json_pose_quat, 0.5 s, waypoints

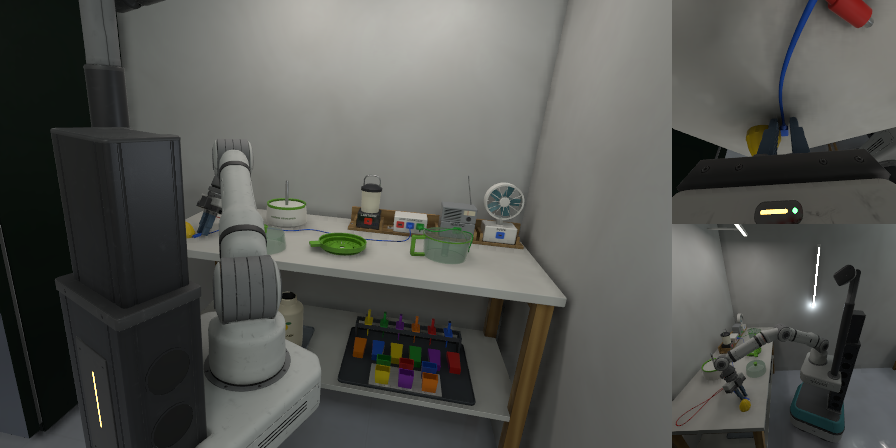R 392 574 16, -47 2 -88, -4 -100 0, 16. Base. Camera -384 -485 452, 79 53 -30, 57 -82 6
{"arm": {"position": [0.392, 0.574, 0.016], "rotation": [0.005, -0.970, 0.017, 0.242], "gripper": 0.016}, "base": [0.000, 0.000, 0.000]}

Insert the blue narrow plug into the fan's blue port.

{"arm": {"rotation": [0.009, -0.970, 0.016, 0.242], "gripper": 0.010}}
